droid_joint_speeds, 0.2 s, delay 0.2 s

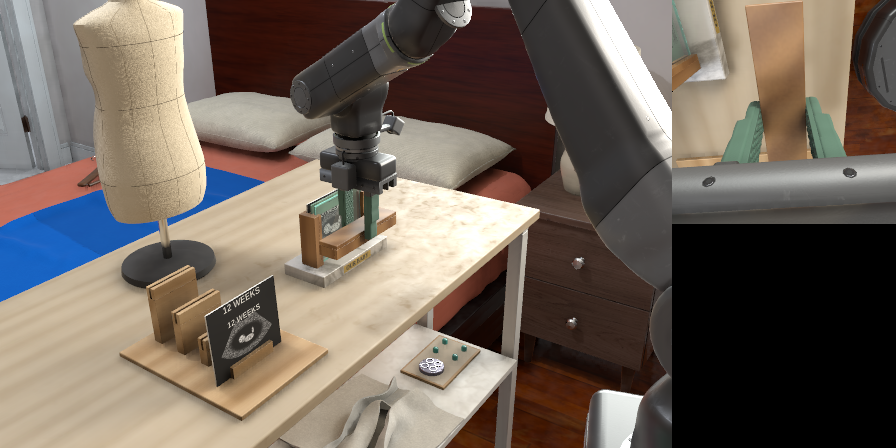R joints 30 48 72 0 61 -103, 527 -343 913, 0 1 -100, -95 30 0, 33. Torso joints 455. Camera 202 594 1374, 33 -85 -42, -94 -34 -4

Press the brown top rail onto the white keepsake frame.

[0.24, 0.31, -0.83, 0.00, 0.52, -0.23, 1.00, 0.000]
